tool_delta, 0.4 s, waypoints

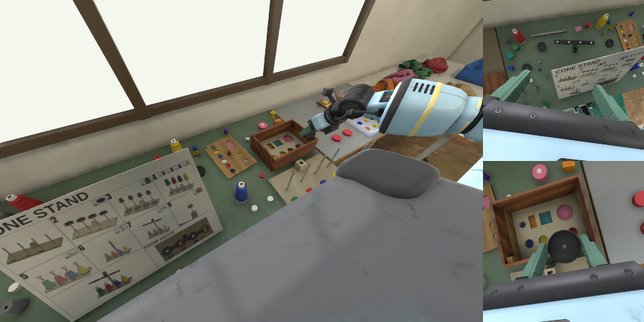R 271 417 507, -22 86 45, 89 -1 45, 57. L -464 140 38, -4 86 50, 100 0 8, 110. Base. Head -30 50. Camera 1366, 0 77 64, 100 0 0

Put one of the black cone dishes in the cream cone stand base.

R400557441503499495490 L500500500500500500500 B500500500
